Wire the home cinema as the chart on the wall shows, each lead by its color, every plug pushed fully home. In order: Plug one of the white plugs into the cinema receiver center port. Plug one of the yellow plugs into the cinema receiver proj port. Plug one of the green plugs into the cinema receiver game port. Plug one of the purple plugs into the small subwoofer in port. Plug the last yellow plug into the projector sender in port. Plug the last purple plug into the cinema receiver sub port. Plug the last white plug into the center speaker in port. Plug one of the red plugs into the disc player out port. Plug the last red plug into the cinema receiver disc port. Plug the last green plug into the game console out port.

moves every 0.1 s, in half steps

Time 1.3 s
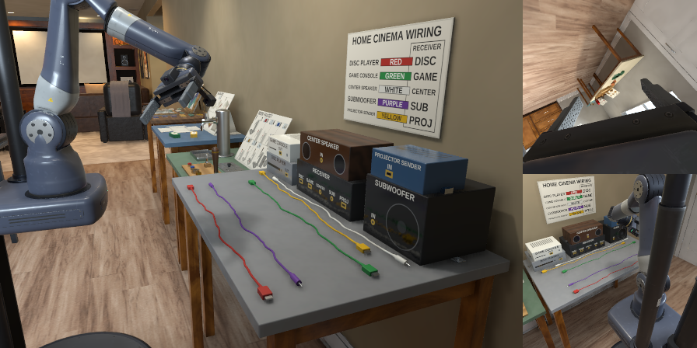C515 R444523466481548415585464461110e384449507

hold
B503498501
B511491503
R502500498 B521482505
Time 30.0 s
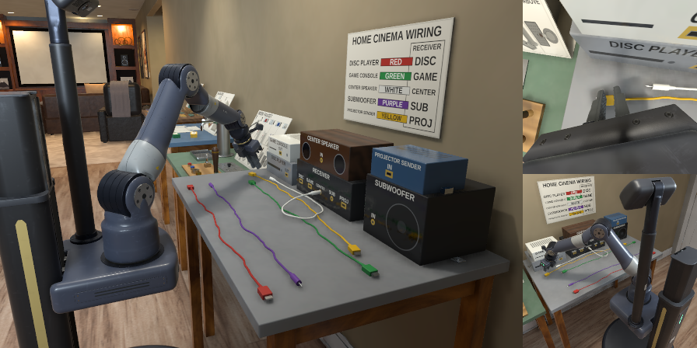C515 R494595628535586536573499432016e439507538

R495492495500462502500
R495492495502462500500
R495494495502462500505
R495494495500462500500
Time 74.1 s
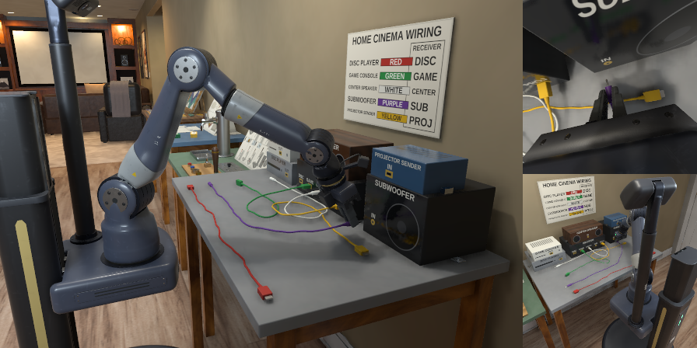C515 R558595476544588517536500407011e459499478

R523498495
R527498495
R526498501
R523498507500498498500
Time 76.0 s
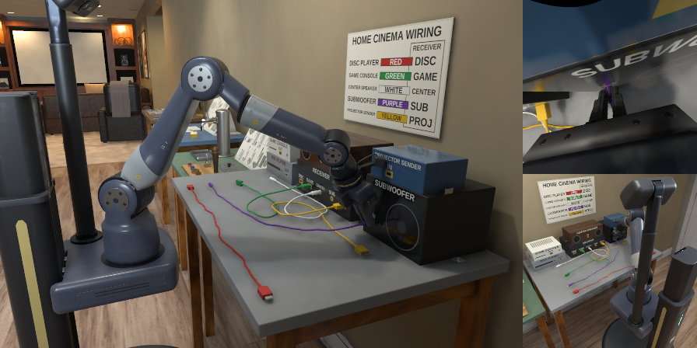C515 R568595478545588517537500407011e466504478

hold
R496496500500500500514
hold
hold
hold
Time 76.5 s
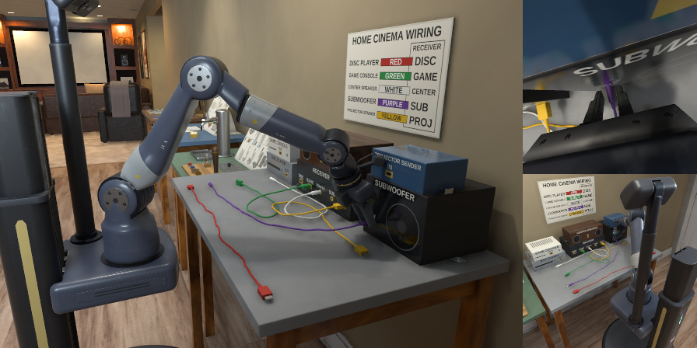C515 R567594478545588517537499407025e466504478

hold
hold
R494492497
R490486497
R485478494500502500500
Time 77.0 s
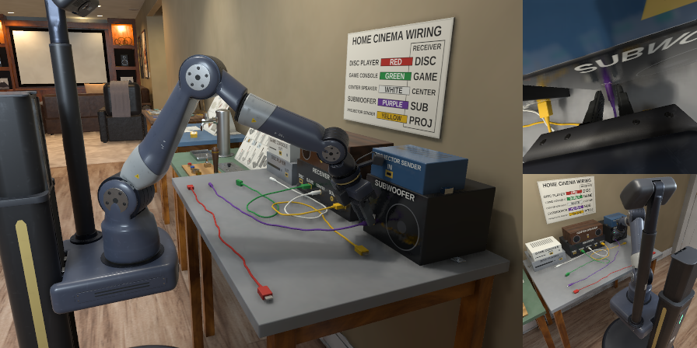C515 R566593477545588517537500407025e465503478

R481474492500506500500
R477472489500512500500
R475474487500518500500
R477480487500526500500
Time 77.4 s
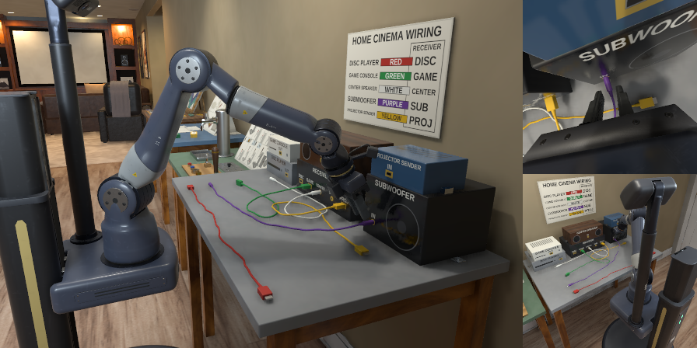C515 R562588475546588514528500404025e459499478

R484488486500532500503
R486496486500534500500
R486498486500538500500
R487498486500538500500
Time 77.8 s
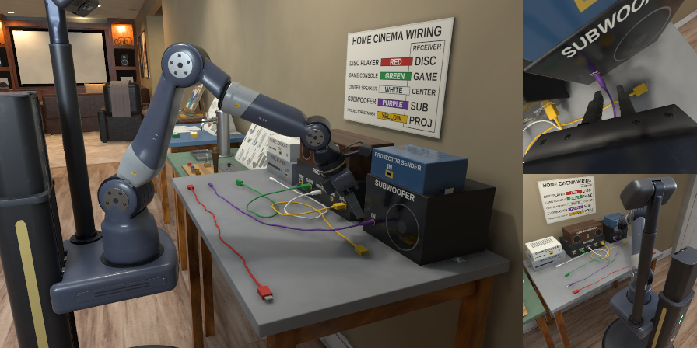C515 R559586472548588501503500400028e455496480

R487500486500538500500
R490502485500538500500
R490502483500538498500
R490502485500538500500
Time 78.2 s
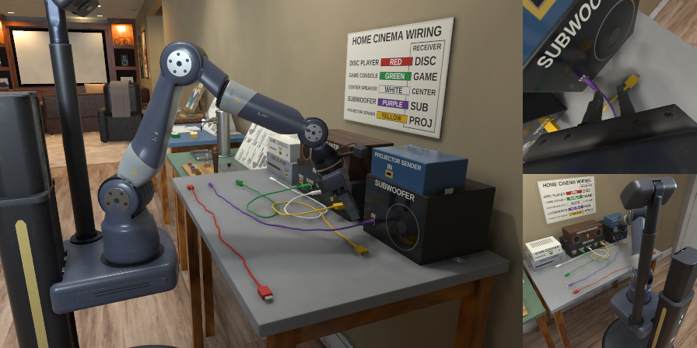C515 R557587469547587488475500403028e454496482

R490502485500538500503
R492502483500540500500
R492504483500540500500
R492504483498538500500
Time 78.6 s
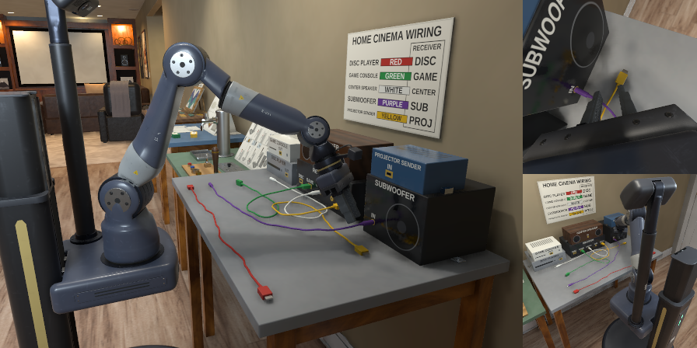C515 R555588465541587475448500415031e456496483

R494502483498538500500
R494502483500538498500
R494504483500538498500
R496506483500538500500
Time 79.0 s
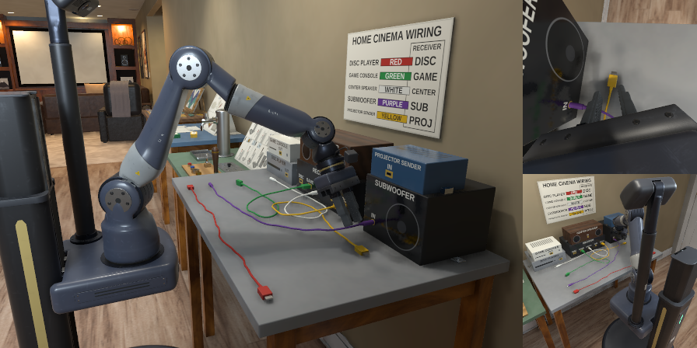C515 R554588462535587465428500430031e459498484

R500506484500538500500
R502506484498538500500
R502506486498534500500
R501506490500530500500
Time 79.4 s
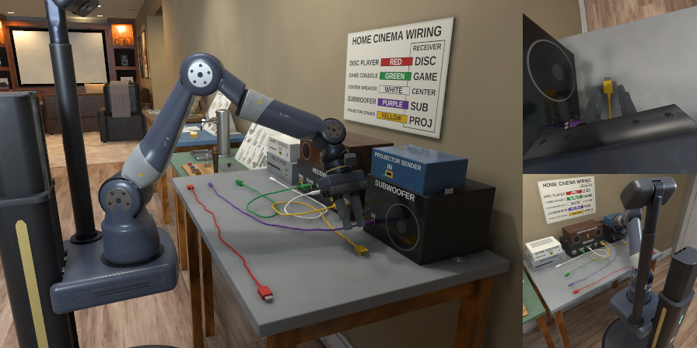C515 R554590459522587456410500456031e465502485

R503506492500524500503
R503502494500516500500
R500502496500510500500
hold
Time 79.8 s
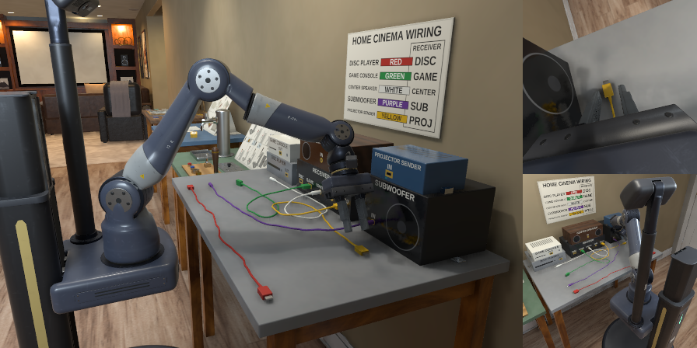C515 R555591457516587453405500469034e468505485

hold
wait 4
R502510498
R506522497500502500500
R511538493
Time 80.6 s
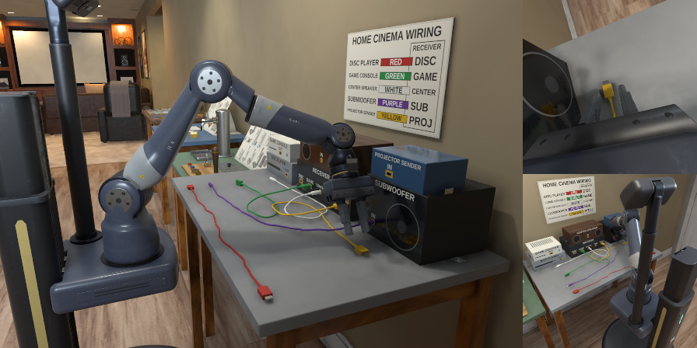C515 R556594457515587453405500469034e470506485

R511546491
R509542491
R505528495
R500518498
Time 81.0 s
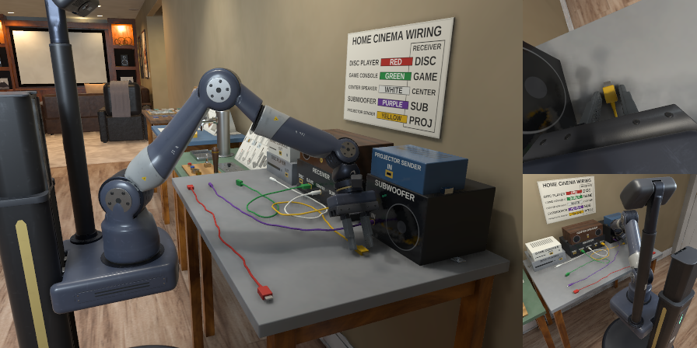C515 R558602456515587453405500470034e474511484

R498508500
R498502500
hold
R498502500500500500466
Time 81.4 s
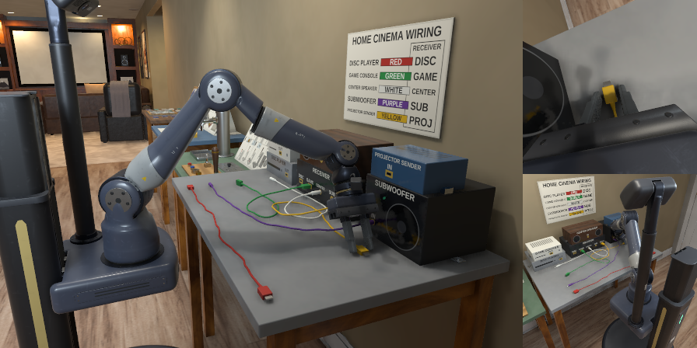C515 R558603455515587453405500470033e475511484

hold
hold
hold
hold
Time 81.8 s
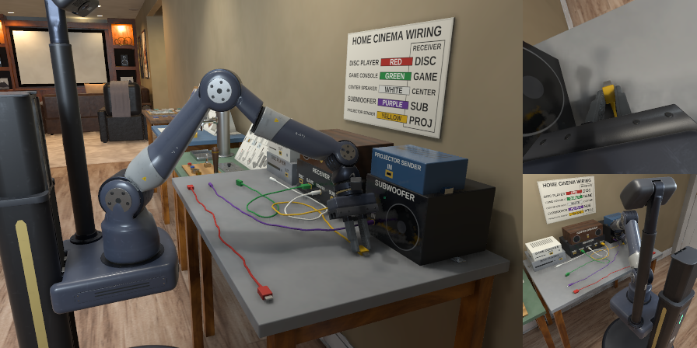C515 R558603456515587453405500470020e475511484

hold
R496496500
R494490501
R494478503500496500500
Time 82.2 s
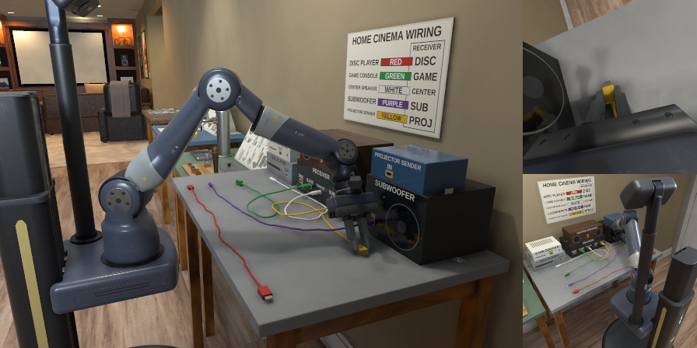C515 R557602456515587453405500469020e474510484

R493468507500492500500
R493460507500486500500
R493458507500480500500
R495462505500472500500
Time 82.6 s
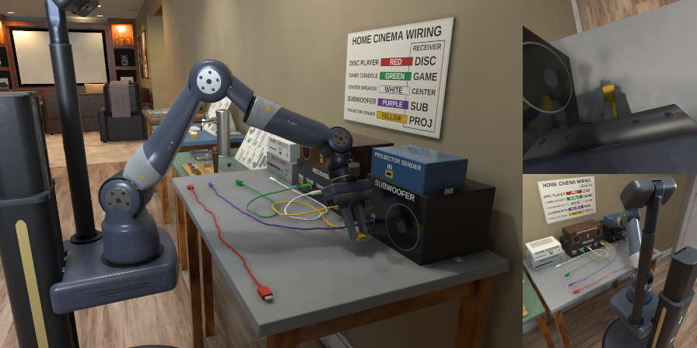C515 R556594457521587455409500458020e469506485

R498466504500466500500
R498466504500464500500
R497464506502462500500
R499466506502462500500
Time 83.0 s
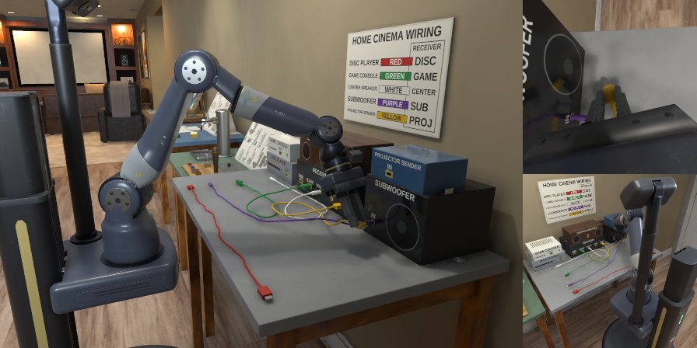C515 R556588458531587461422500437020e461500484

R500466504500464500500
R500466504500464500500
R498466504500462500500
R498468504500464500500
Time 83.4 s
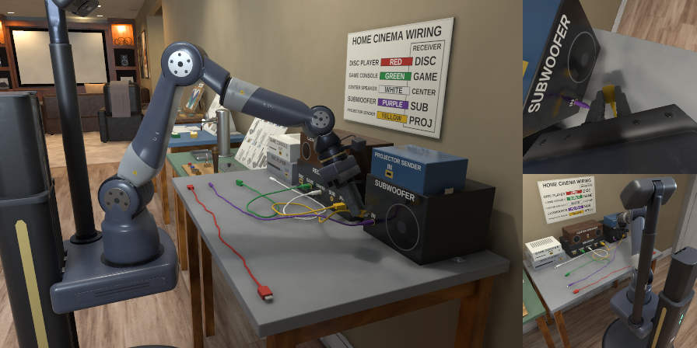C515 R556580459541587473445500416020e455496482

R500466504500464500500
R499466506502462500500
R500466504502462500500
R500466504500464500500
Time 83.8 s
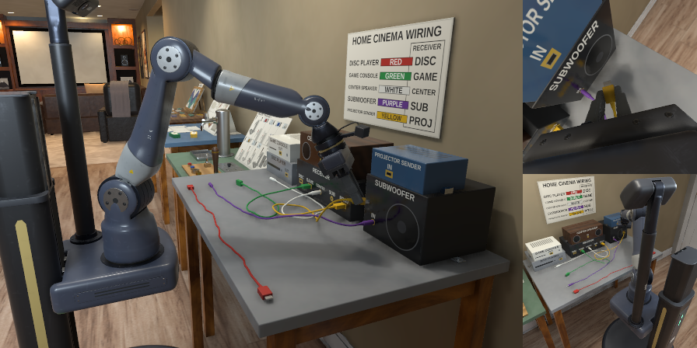C515 R556573460547587486471500404020e450494480

R500466504500464500500
R499468506500462500500
R499468506500462500500
R500466504500464500500
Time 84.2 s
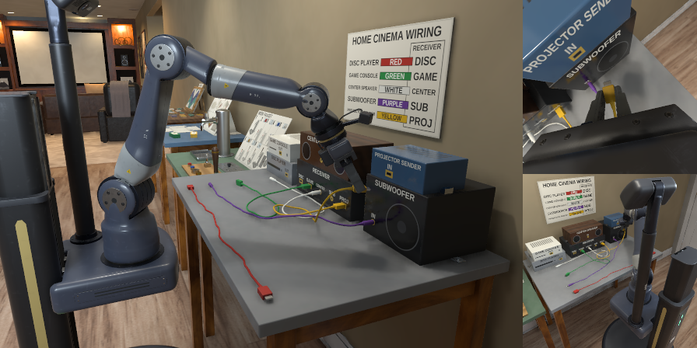C515 R556566462549587499498500400020e447493478

R500466504500464500500
R500468504500462500500
R499470506500464500500
R505478507500470500500
